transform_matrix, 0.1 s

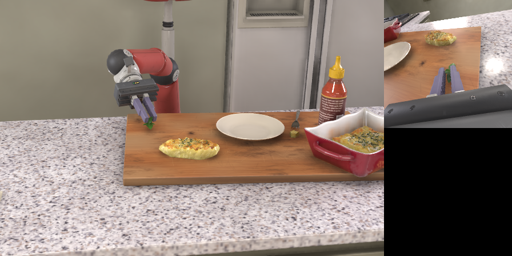R 446 -559 969, 82 -40 -41, -44 -90 0, 13. Camera 1378 -1651 1539, -54 75 -39, 80 59 2
matrix: 0.369 -0.441 0.819 0.446 -0.176 -0.898 -0.404 -0.559 0.913 0.005 -0.408 0.969; gripper: 0.013

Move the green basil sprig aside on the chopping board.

matrix: 0.370 -0.440 0.818 0.421 -0.179 -0.898 -0.402 -0.559 0.911 0.002 -0.411 0.961; gripper: 0.012
